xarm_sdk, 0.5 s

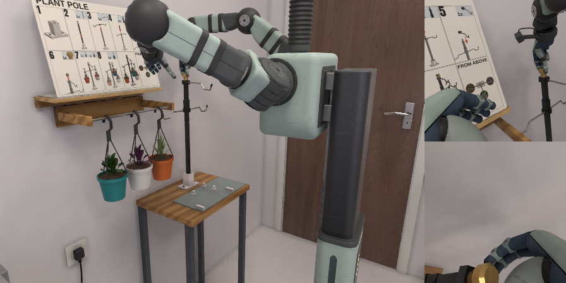R 638 -247 1264, -13 -1 -99, 77 -63 -9, 23, tips 12 22 104, 20 58 105, 6 57 105, -8 34 49. L 494 65 1288, -4 -70 -72, -92 30 -24, 81, tips 13 10 103, 18 -89 104, 3 -89 105, -11 -90 102. Base. Camera -215 917 1333, 51 -82 -26, -85 -52 -1
right.set_servo_cartesian([637.7, -247.5, 1264.3, -174.6, 5.5, 51.0])
right.set_gripper_position(246)
right.move_thumb(12.0, 21.5, 104.1)
right.move_index(19.8, 57.6, 104.9)
right.move_middle(5.8, 57.3, 104.6)
right.move_ring(-8.1, 33.7, 48.6)
left.set_servo_cartesian([494.3, 65.3, 1287.9, -161.3, -41.0, -120.3])
left.set_gripper_position(850)
left.move_thumb(12.6, 10.3, 103.3)
left.move_index(17.8, -89.0, 104.3)
left.move_middle(3.3, -89.5, 105.3)
left.move_ring(-10.6, -90.1, 102.1)
base.move(0.0, 0.0, 0.0)

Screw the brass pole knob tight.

right.set_servo_cartesian([640.7, -242.7, 1265.2, -175.0, 5.1, 13.9])
right.set_gripper_position(92)
right.move_thumb(14.5, 38.4, 99.2)
right.move_index(18.8, 49.9, 103.1)
right.move_middle(5.4, 49.4, 101.9)
right.move_ring(-8.1, 35.5, 47.2)
left.set_servo_cartesian([494.7, 64.4, 1287.8, -161.3, -40.9, -120.3])
base.move(0.1, 0.0, 0.0)
